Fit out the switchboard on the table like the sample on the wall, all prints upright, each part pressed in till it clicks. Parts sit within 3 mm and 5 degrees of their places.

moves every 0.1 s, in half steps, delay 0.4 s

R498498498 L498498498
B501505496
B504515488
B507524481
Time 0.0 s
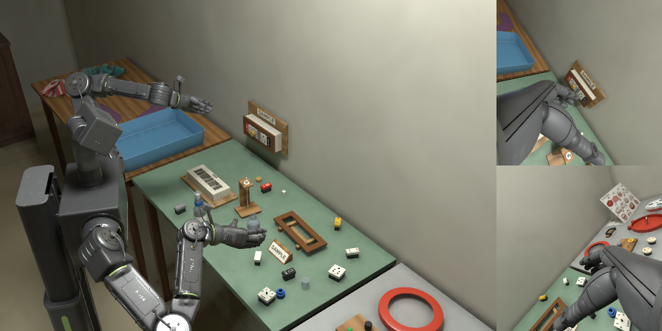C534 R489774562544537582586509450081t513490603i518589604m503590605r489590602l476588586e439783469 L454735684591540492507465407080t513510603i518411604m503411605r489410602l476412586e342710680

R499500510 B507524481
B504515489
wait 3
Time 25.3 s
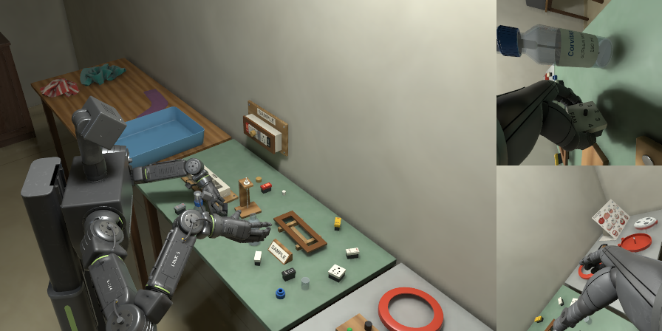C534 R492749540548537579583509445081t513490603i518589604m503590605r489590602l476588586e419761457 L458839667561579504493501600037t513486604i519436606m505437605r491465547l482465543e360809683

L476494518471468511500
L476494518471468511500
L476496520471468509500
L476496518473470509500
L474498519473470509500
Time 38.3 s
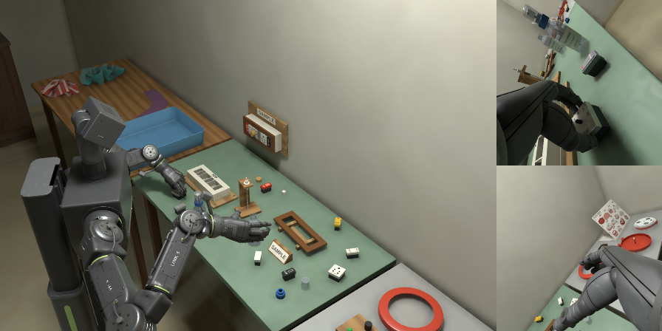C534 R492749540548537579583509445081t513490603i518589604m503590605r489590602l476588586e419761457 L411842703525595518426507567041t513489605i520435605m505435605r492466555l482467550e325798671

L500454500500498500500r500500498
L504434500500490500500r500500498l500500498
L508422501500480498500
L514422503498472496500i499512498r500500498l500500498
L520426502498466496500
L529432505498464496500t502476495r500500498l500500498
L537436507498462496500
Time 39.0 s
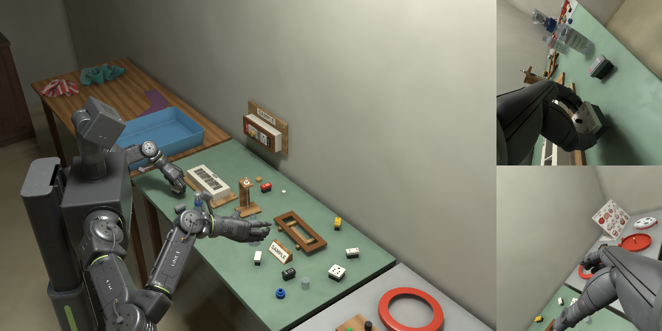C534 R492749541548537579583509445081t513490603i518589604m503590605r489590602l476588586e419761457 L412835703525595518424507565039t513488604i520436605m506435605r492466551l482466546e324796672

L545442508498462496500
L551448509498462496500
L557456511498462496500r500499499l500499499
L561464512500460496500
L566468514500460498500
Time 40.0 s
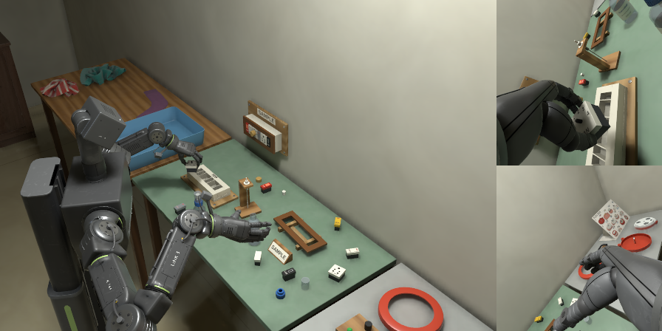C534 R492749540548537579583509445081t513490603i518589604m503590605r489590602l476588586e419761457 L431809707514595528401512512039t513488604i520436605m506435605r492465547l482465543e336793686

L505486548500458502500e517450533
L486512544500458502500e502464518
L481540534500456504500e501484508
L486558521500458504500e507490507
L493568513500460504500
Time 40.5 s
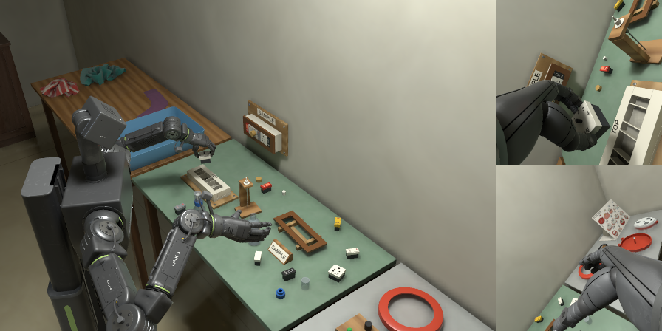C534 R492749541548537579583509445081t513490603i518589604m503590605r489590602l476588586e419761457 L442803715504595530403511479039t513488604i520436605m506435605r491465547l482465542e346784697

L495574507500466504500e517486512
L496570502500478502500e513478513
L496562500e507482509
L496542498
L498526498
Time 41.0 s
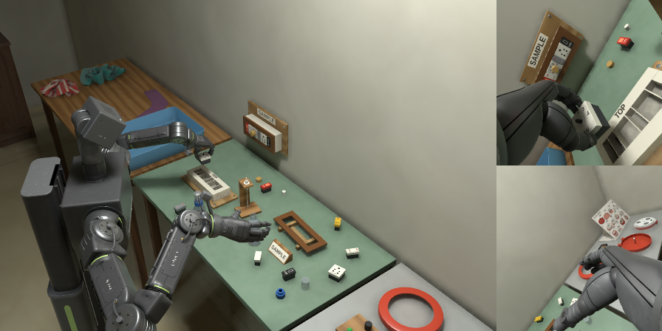C534 R492749541548537579583509445081t513490603i518589604m503590605r489590602l476588586e419761457 L439814721491595529414508449039t513488604i520436605m506435605r491465547l482465542e348781699

L498512498500500500500
hold
hold
hold
L498502500498500498500
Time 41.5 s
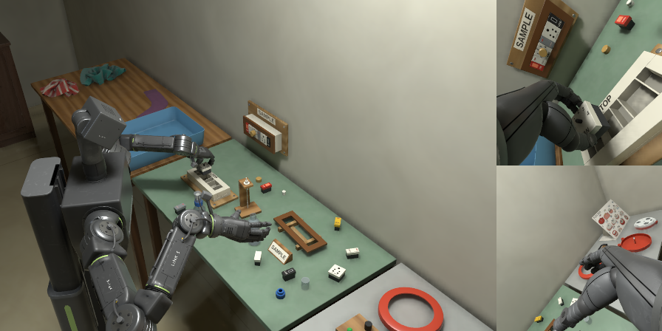C534 R492749541548537579583509445081t513490603i518589604m503590605r489590602l476588586e419761457 L439824722489595529418507443039t513488604i520436605m506435605r491465547l482465542e349779700

L498510500496500498500
L498516498496500498500
L500520498
L500522498
L498520500
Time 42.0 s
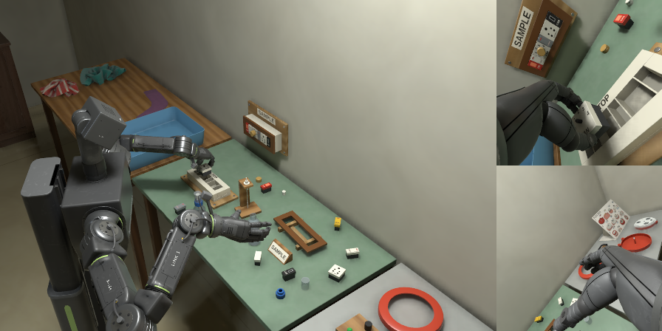C534 R492749541548537579583509445081t513490603i518589604m503590605r489590602l476588586e419761457 L439826722489595528418507443039t513488604i520436605m506435605r491465547l482465542e349779700

L498518500
L498518498
L498518498
L498516498
L498508500
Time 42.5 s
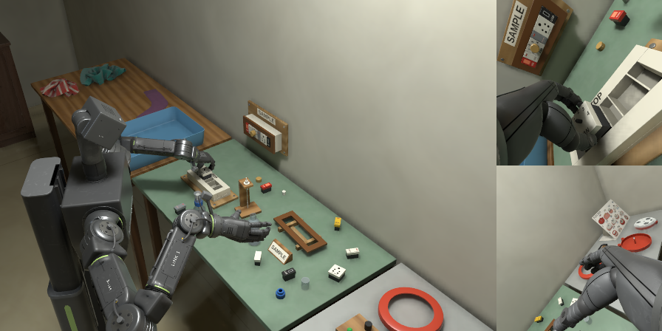C534 R492749540548537579583509445081t513490603i518589604m503590605r489590602l476588586e419761457 L439831721489596527418506443039t513488605i520436605m506436605r491465547l482465542e349780699

hold
hold
Lt502482497i499509499m499509498r500499500
Lt501494500i500503500m500503500r500499500
L500496498t500501500i500499500m500499500r500501500
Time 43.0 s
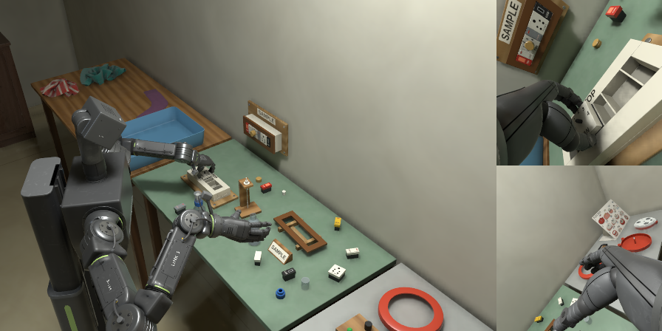C534 R492749540548537579583509445081t513490603i518589604m503590605r489590602l476588586e419761457 L439834721489596527418506443039t513488605i520436605m506436605r491465547l482465542e350781699

Lt500501500i500499500r500501500
L498494500t500501500i500498500m500498500
L498494500t500502500i500498500m500498500
Lt500505500i500494500m500495500r500500501l500500501
L498494498500500498500m500495500r500502502l500501503
L496488500498500496500t500502500r500501505l501501505
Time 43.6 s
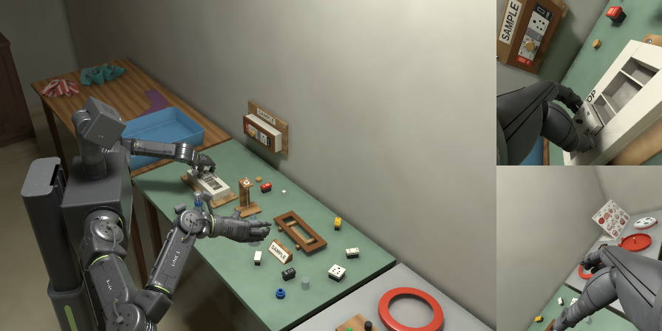C534 R492749541548537579583509445081t513490603i518589604m503590605r489590602l476588586e419761457 L439833721489596526418506443044t513491605i520434606m506434605r491465547l482465542e350781699

L492480501495500492500t500497500i500503500m500504500r500501508l501502507
L492480503495500492500t500490500i500509500m500510500
L492484501497500494500t500488500i500511500m500512500e487498495
L496490500500500496500t500489500i500512500m500511500
L498496500t500491500i500506500m500505500
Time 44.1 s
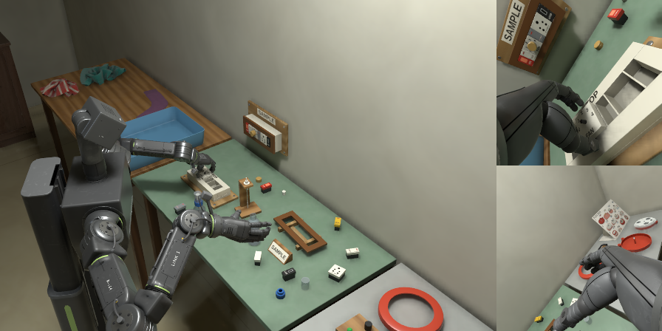C534 R492749541548537579583509445081t513490603i518589604m503590605r489590602l476588586e419761457 L439831722491596525418507443052t513494605i520429606m506429605r491467552l482467547e348781699

L498500500t500496500i500504500m500503500
L498502500
Lt500495499i500504499m499504499r500500499l500499499
L498502498t499498500i500501500m500501500r500499500
L498506498
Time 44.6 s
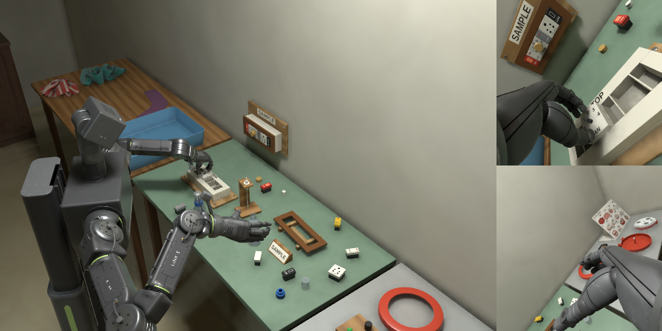C534 R492749541548537579583509445081t513490603i518589604m503590605r489590602l476588586e419761457 L438830722494597524419509443024t513480605i520442606m506443605r491467556l482468550e346781698

L498508498i500499500
L500514500m500499500l500500501
L500520500
L498524502t501500500
L498526504t503500500
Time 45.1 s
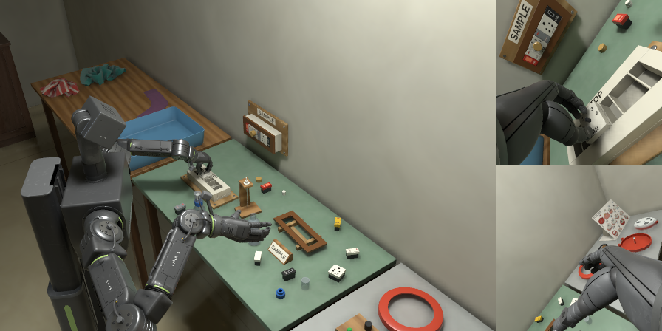C534 R492749540548537579583509445081t513490603i518589604m503590605r489590602l476588586e419761457 L438831722494597524419509443020t512477605i520444606m506445605r492466556l482467550e346782698

L499526506498500500500t504500500
Lt505500500
Lt506500501
Lt507500501
Lt505496500i500501500m500503499r500500499l501500499
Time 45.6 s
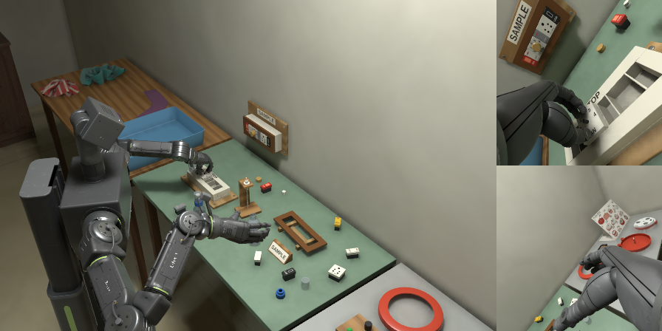C534 R492749539548537580583509445081t513490603i518589604m503590605r489590602l476588586e419761457 L438831721494597524418510443021t509478604i520444605m505444605r491466556l482467550e347782698

L497520506t505493499i500503499m500504498
L501502506t505499500i500498500m500498500
L509480505500500498500t504510501i500489501m500487501
L528458501501502488500t504517501i500483500m500480501
L545442492500504478500t501517500i500484500r500500501l500500501e513494507
L561446484498506474500t500511500m500491500
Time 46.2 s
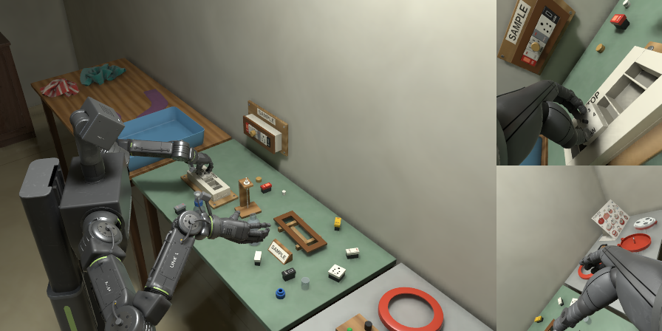C534 R492749540548537579583509445081t513490603i518589604m503590605r489590602l476588586e419761458 L438832721494597524418509443019t509477604i520444605m505446604r492466555l482467550e347782698

L571458481495508472500
L579472482492508475500
L583480484490508477500
L585486484486506479500
L585490484484506481500
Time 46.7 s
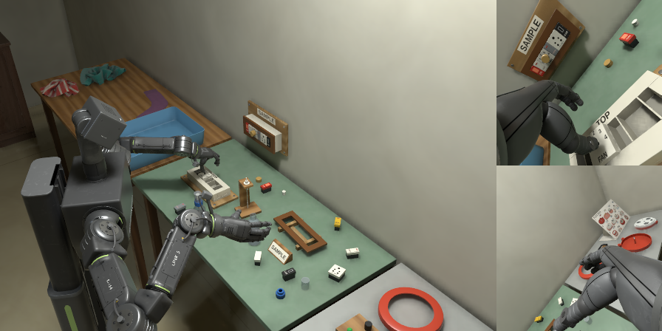C534 R492749540548537579583509445081t513490603i518589604m503590605r489590602l476588586e419761457 L448823720506597523419518445056t513495604i520426605m506426605r492466556l482467550e351781700

L583494484480506484500
L583496486477508486500
L585498486475508488500
L587500486471508491500
L589504485469508495500
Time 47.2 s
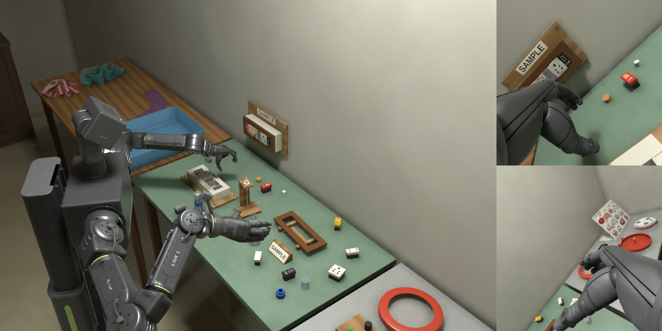C534 R492749541548537579583509445081t513490603i518589604m503590605r489590602l476588586e419761457 L466819716521597514419525447057t513496604i520426605m506426605r492466556l482467550e362778703

L589510483468510497500
L587518484464510499500
L583526484464510501500
L567536486472508501500
L547542487
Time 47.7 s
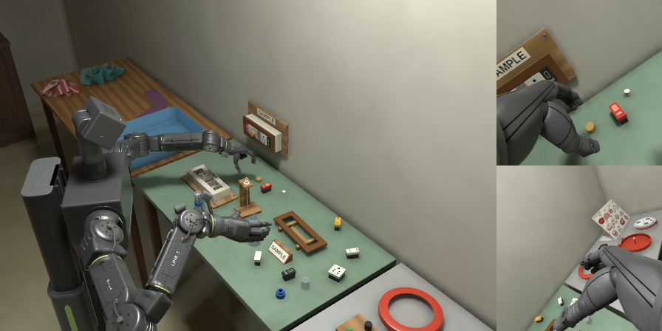C534 R492749541548537579583509445081t513490603i518589604m503590605r489590602l476588586e419761457 L487820713529595490418519446057t513496604i520426605m506426605r492466556l482467550e382786700

L523536492494502501500
L510526495
hold
hold
L498500500
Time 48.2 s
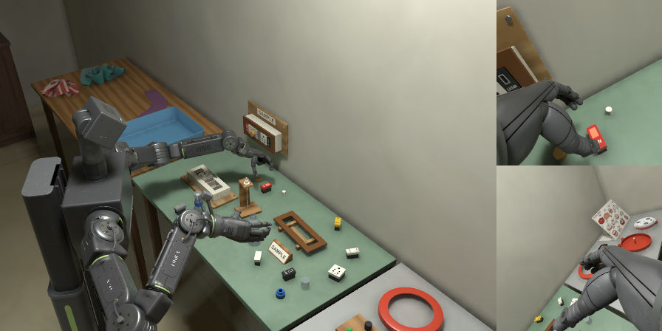C534 R492749540548537579583509445081t513490603i518589604m503590605r489590602l476588586e419761457 L502826709527591469415508449057t513496604i520426605m506426605r492466556l482467550e397791694

hold
hold
L498512498
L498526498
L498542498
L498548500t500497500i500502500m500502500
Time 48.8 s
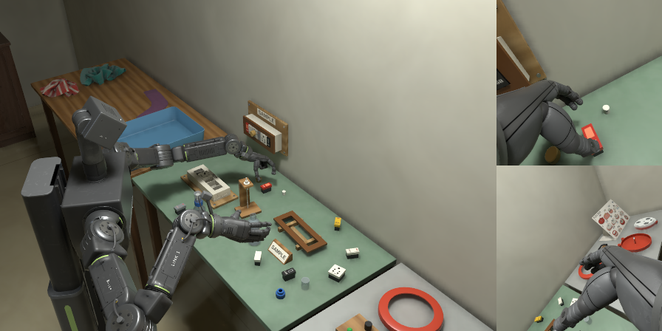C534 R492749540548537579583509445081t513490603i518589604m503590605r489590602l476588586e419761457 L504829709526591468414507449057t513496604i520426605m506426605r492466556l482467550e399792692

L496544500t500493500i500503500m500503500r500500499l500500499
L496532500t500497500m500502500
L498522498t500495500i500505500m500505500
L498516498t500496500i500505500m500505500
L498510498i500505500m500505500l500500501
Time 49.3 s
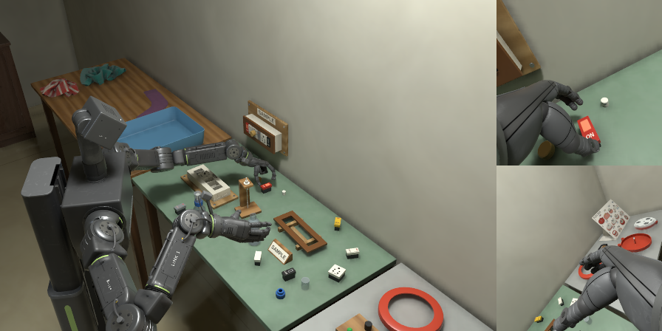C534 R492749540548537579583509445081t513490603i518589604m503590605r489590602l476588586e419761457 L504837709526591468414507449055t513495604i520426605m506427605r492466556l482467550e400795690

L498506498t500496500i500505500m500505500
Lt500501500i500501500m500505500
Lt500493499i500503500m500503499l500500499
Lt501483497i499507499m500506498r500500498l500500498
Lt501476495i499510498m499509497l501500498
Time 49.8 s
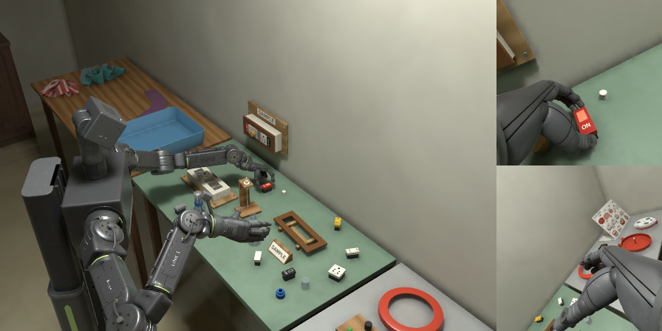C534 R492749540548537579583509445081t513490603i518589604m503590605r489590602l476588586e419761457 L503842709526591468414507449043t513489605i520433605m506433605r492466555l482467550e401796689

Li499510498r500500498l501500498
L498496500t501477495i499512498m499512497r500500498l501500498
L496478502r500500498
L488458505r500500498l500500498
L463440512
L435432518t502476495r500500498l500500498
L408438529500498500500
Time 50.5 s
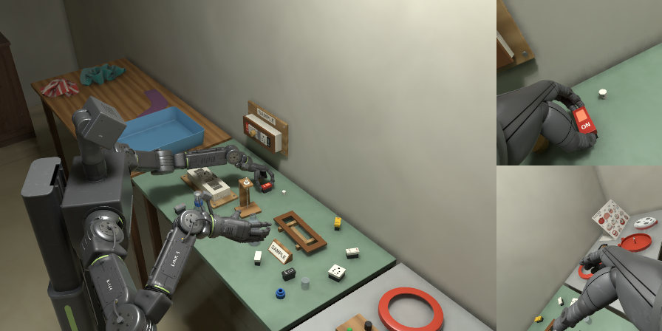C534 R492749540548537579583509445081t513490603i518589604m503590605r489590602l476588586e419761457 L503841709526591468414507449040t513487604i519435605m505435605r492466552l483467547e400796689

L393448534500496500500e393444552
L385460537m500511498r500499498l500499498e384428549
L383470537498496500500
L387476533e398416530
L390480529e406454509
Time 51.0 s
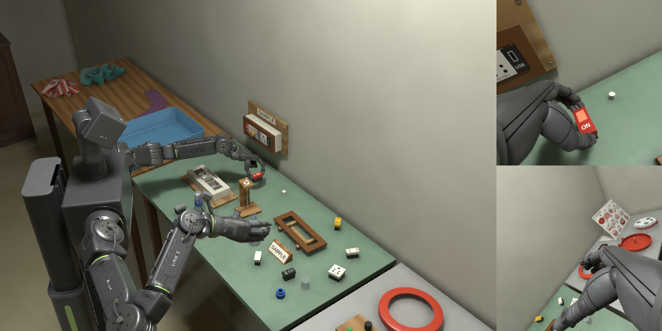C534 R492749541548537579583509445081t513490603i518589604m503590605r489590602l476588586e419761457 L491829713527591469415507448039t513487604i519435605m505435605r492466550l482467545e389792696

L390482531500498500500t501477495m500511497r500499499l500499499e404502485
L383482537
L377484542500496500500
L375488542500496502500
L383496539500496502500
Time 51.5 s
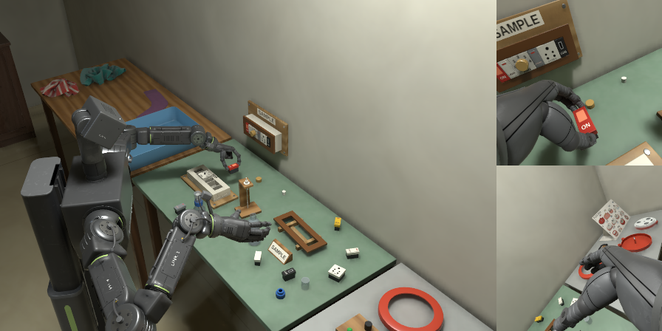C534 R492749541548537579583509445081t513490603i518589604m503590605r489590602l476588586e419761457 L467824721528591469416507446039t513487604i519435605m505435605r492465548l482466543e365776704

L395502534
L416510526
L436518520
L461520512
L480516506e491502495
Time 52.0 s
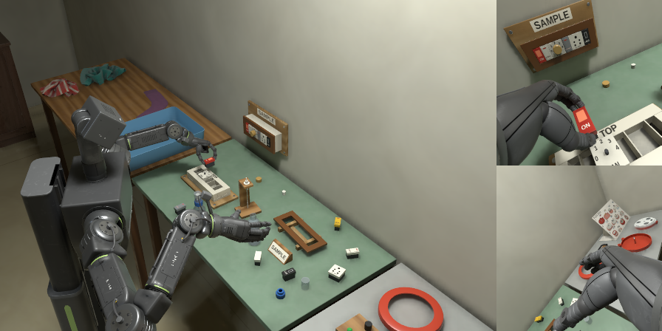C534 R492749541548537579583509445081t513490603i518589604m503590605r489590602l476588586e419761457 L441821730529591470418508443039t512487604i520435605m506435605r492464547l482465542e345784696

L492510501e496496500
L496504500
hold
hold
L498504496502498502500
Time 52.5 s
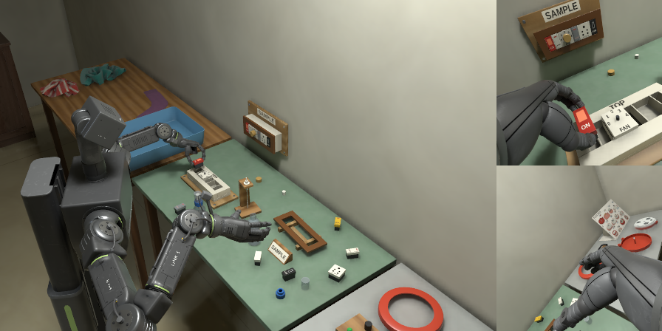C534 R492749541548537579583509445081t513490603i518589604m503590605r489590602l476588586e419761458 L430825734529591470418507443039t512487604i520435605m506435605r492464547l482465542e338788691

L498512496502498504500
L498518496
L498520498
L498522498
L498520498502500500500
L498518498
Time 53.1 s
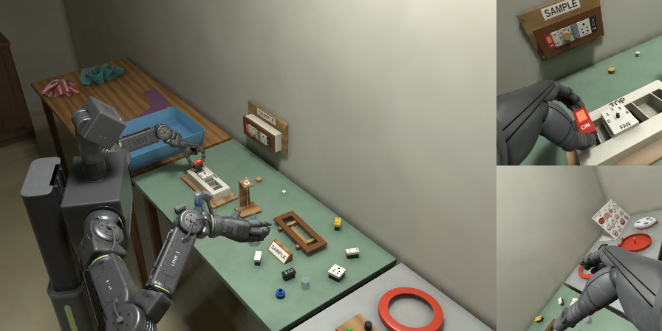C534 R492749541548537579583509445081t513490603i518589604m503590605r489590602l476588586e419761457 L430826733528592471418507443039t512487604i520435605m506435605r492464547l482465542e338787691

L498518498
L498516498
L498518498
L498518500
hold
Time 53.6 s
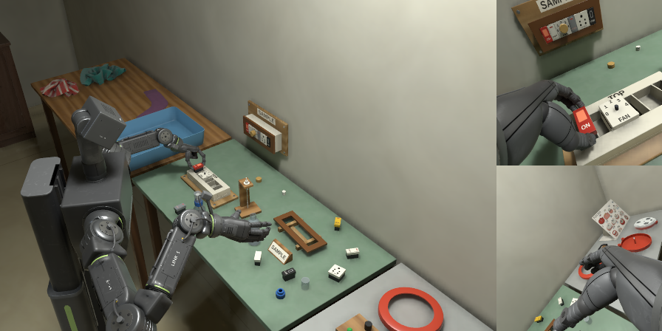C534 R492749541548537579583509445081t513490603i518589604m503590605r489590602l476588586e419761457 L430831733527592472418507443039t512487604i520435605m506435605r492464547l482465542e338789690

hold
hold
Lt501488499i500506500m500506499
L498504500t501500500i500501500m500501500
L498502500t500501500i500499500m500499500
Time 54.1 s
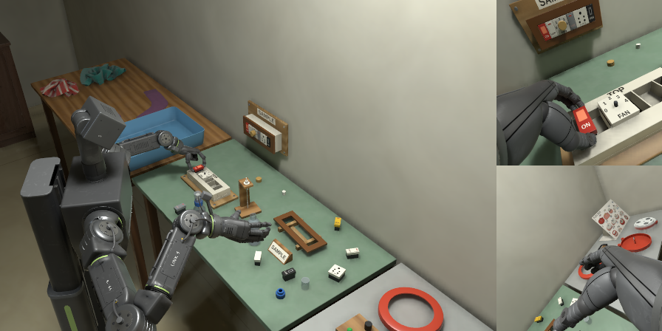C534 R492749540548537579583509445081t513490603i518589604m503590605r489590602l476588586e419761457 L430833733527592472418507443039t513487604i520435605m506435605r492464547l482465542e339790690

Lt500501500i500498500m500498500
L498500498t499501500i500498500m500498500
L498496498t499502500i500497500m500497500
Lt499506500i500495500m500495500r500500502l500501503
L498492498t500504500i500496500r500501503l500501502
L500484496506500501500i500498500m499497500r500502504l501502505
L499474494512500501500t500496500i500504500m499503500r500501507l501502506
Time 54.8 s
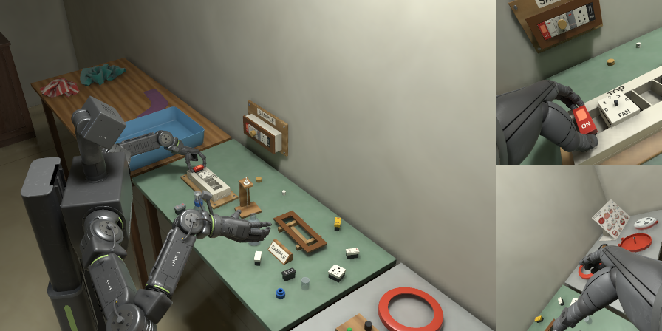C534 R492749541548537579583509445081t513490603i518589604m503590605r489590602l476588586e419761457 L430834733527592472418507443045t513490605i520432605m506432605r492464547l482465542e339790690

L501472494514500503500t500491500i500510500m499510500
L499478494512498501500t500488500i500512500m500512500
L500488496t500489500i500512500m500512500
L500496498502500500500t500491500i500505500m500505500
Lt500497500i500504500m500504500
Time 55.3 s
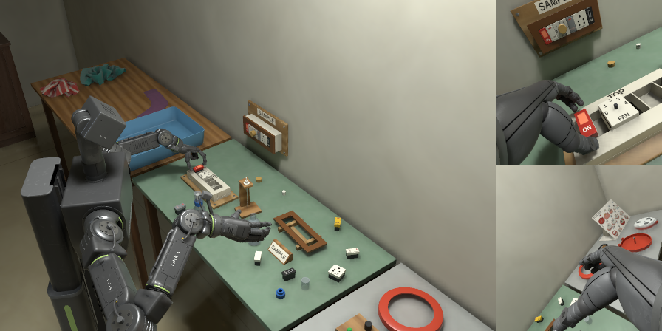C534 R492749541548537579583509445081t513490603i518589604m503590605r489590602l476588586e419761457 L430830733526594478418509443046t513490605i520432605m505432605r492466555l482468549e337788690

L498502498t500501500i500501500m500501500
L498502498t500495498i499505499m500504499r500500499l500500499
L498504498t500498500i500501500m500501500r500501500l500499500
L498508500t500493498i499503499m500503499r500500499l500500499
L498514500t501486497i499506499m500506498r500500498l500500498
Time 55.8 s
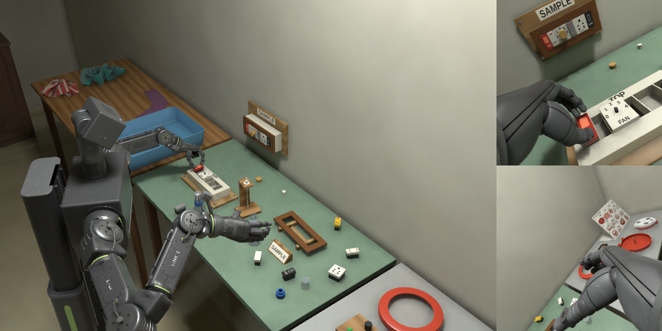C534 R492749541548537579583509445081t513490603i518589604m503590605r489590602l476588586e419761457 L430829733526595480418510443024t513479605i520443605m505443605r492466556l482468550e337788690

L498520500t499501500i500499500m500499500r499500500l500500501
L500528500t499505502i501497501m500498501r500500501l500500501
L500530500t498511503m500496502
L500532500t497513503m500495502
Lt497515503i500499500m500495503
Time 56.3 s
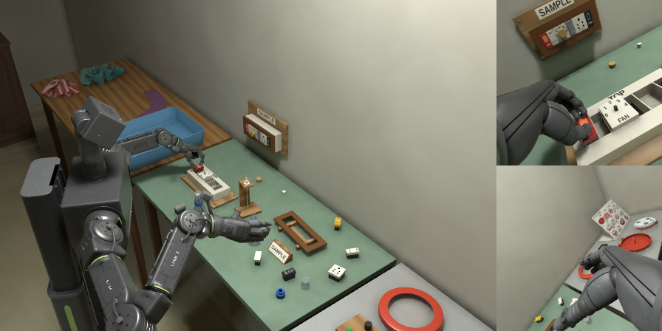C534 R492749540548537579583509445081t513490603i518589604m503590605r489590602l476588586e419761457 L430830733526595480418511443008t514469602i519449604m505447604r492466554l482467549e337789689

Lt497515503m500494503
Lt496516503m500494503
Lt496516503m500493504
Lt496518503m500492504
L498518500t496522503i500497500m500488504
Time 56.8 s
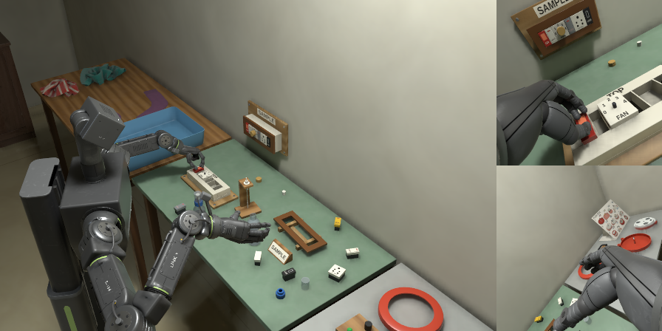C534 R492749540548537579583509445081t513490603i518589604m503590605r489590602l476588586e419761457 L431832733527594481419511443013t514471603i520444605m505447604r492466555l482467550e337789689

L500496498t495530501i500492500m500480503
L503468490t495538498i500487500m500472501e492484505
L515438468t496542495i500485500m500476498
L527412445t500515497m500494498
L539412420502498498500t502493501m500504499
L547424403504494496500t503484503m500507500
L554440394503492492500
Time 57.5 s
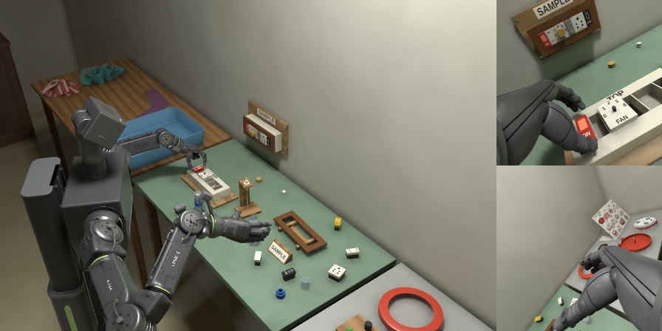C534 R492749541548537579583509445081t513490603i518589604m503590605r489590602l476588586e419761458 L432827731526595480418510443067t510506603i520431605m505421606r492466555l482467550e336787690

L556452390501492492500t501494501
L557460386501494492500t500497500e534500519
L557466384501496492500
L559468384501496494500t500499500
L561472384499496494500
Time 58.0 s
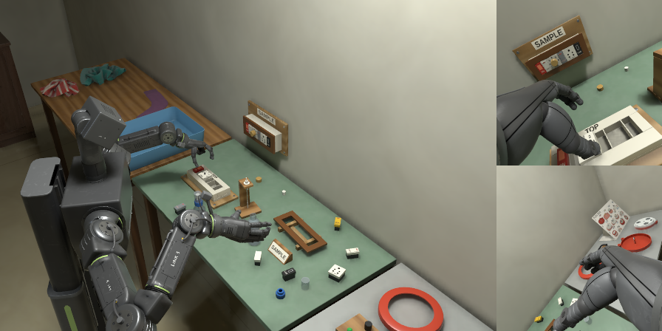C534 R492749540548537579583509445081t513490603i518589604m503590605r489590602l476588586e419761457 L443811710530594484422514440059t513497605i520426605m505425605r492466555l482467550e338787691

L561474384499498494500
L561476384e614424557
L551480403e611414550
L541486424500498498500e599464523
L536488436e586532494
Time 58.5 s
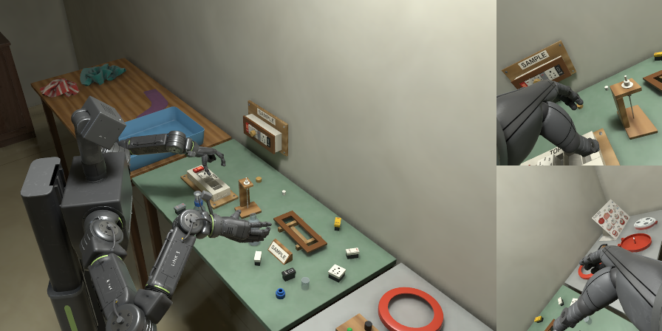C534 R492749540548537579583509445081t513490603i518589604m503590605r489590602l476588586e419761458 L457804684535593486424519437057t512495605i520426605m505425605r492466555l482467550e353783699

L536490436498502498500e583548484
L534490436e582510492
L533492441e581460504
L531492445e581428510
L529494447498502500500e579418507
